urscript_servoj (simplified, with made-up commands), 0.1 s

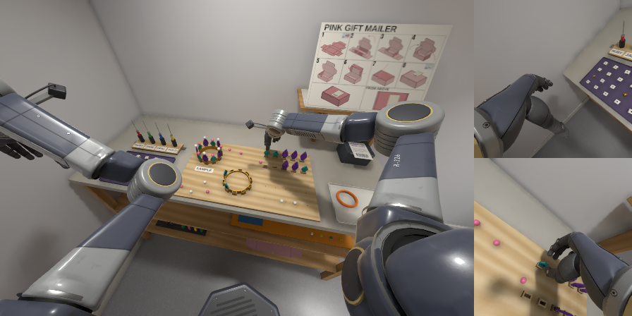R joints 40 98 -114 72 68 -51 70, 649 -298 86, 0 0 -100, 92 -39 1, 22, tips 15 28 124, 24 66 125, 6 66 125, -10 41 66, -21 39 59. L joints -17 82 50 87 -70 -92 -10, 536 403 280, 0 1 -100, -64 -77 0, 96, tips 15 12 123, 21 -106 124, 4 -106 125, -13 -107 122, -28 -104 102. Torso joints 581. Base. Camera 114 -20 594, 68 -16 -71, -23 -97 0
right: servoj([0.6966, 1.7153, -1.9939, 1.2631, 1.1952, -0.8845, 1.2268])
right: rq_move(195)
right: set_thumb([0.015, 0.028, 0.124])
right: set_index([0.024, 0.066, 0.125])
right: set_middle([0.006, 0.066, 0.125])
right: set_ring([-0.010, 0.041, 0.066])
right: set_little([-0.021, 0.039, 0.059])
left: servoj([-0.2882, 1.4317, 0.8761, 1.5136, -1.2135, -1.6087, -0.1760])
left: rq_move(0)
left: set_thumb([0.015, 0.012, 0.123])
left: set_index([0.021, -0.106, 0.124])
left: set_middle([0.004, -0.106, 0.125])
left: set_ring([-0.013, -0.107, 0.122])
left: set_little([-0.028, -0.104, 0.102])
set_torso([0.581])
set_base([0.000, 0.000, 0.0000])

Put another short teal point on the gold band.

right: servoj([0.6860, 1.6807, -2.0068, 1.2377, 1.1633, -0.8811, 1.2587])
right: rq_move(197)
right: set_thumb([0.015, 0.027, 0.124])
right: set_index([0.024, 0.065, 0.125])
right: set_middle([0.006, 0.065, 0.125])
right: set_little([-0.022, 0.039, 0.059])
set_base([0.000, 0.000, -0.0001])
